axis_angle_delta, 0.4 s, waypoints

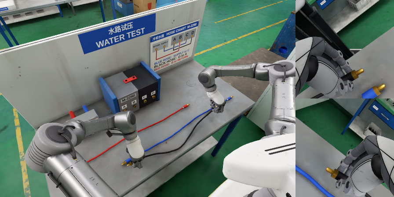R 460 -460 53, 3 -4 -100, -99 -11 -3, 12, tips 16 36 134, 26 63 135, 6 64 134, -11 45 62. L 445 122 53, 3 5 -100, 100 -6 2, 12, tips 16 -37 133, 26 -64 135, 6 -65 134, -11 -45 61. Base. Camera 126 238 876, 57 -36 -74, -54 -84 -1

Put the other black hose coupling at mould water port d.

right position: 7.3 5.7 2.3; rotation: 0.21 -0.19 0.96 20.9; gripper: 0.0; thumb: 0.3 2.5 -1.0; index: -0.2 -1.3 -0.5; middle: 0.0 -1.1 -0.5; ring: 0.0 0.0 -0.1
left position: 7.8 -2.2 2.4; rotation: -0.20 -0.21 -0.96 21.7; gripper: 0.0; thumb: 0.1 -2.3 -0.9; index: -0.2 1.2 -0.5; middle: -0.1 1.0 -0.5
base: 0.0 0.0 0.0
